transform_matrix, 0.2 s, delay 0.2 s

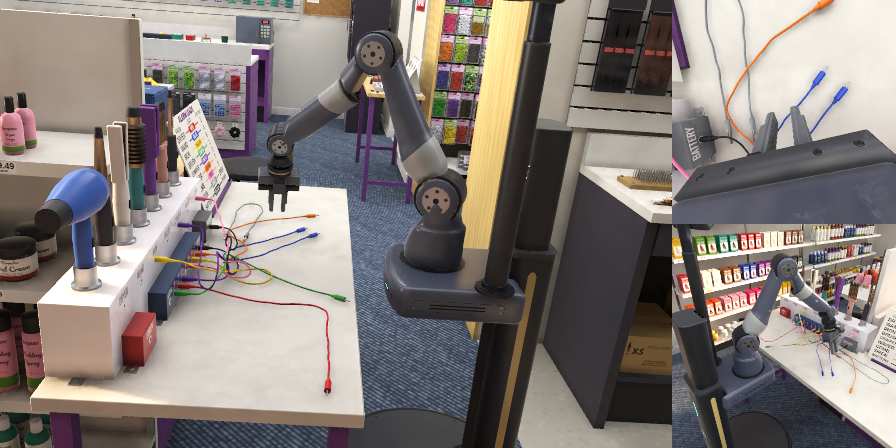R 469 -223 94, 5 -34 -94, -99 -12 0, 22. Base. Camera 350 1421 661, -3 -94 -35, -100 0 7
matrix: 0.116 -0.992 0.046 0.469 -0.932 -0.125 -0.341 -0.223 0.344 -0.003 -0.939 0.094; gripper: 0.022
base: 0.000 0.000 0.000

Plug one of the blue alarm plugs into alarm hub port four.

matrix: -0.466 -0.868 -0.169 0.401 -0.815 0.496 -0.300 -0.227 0.344 -0.002 -0.939 0.072
base: 0.000 0.000 0.001
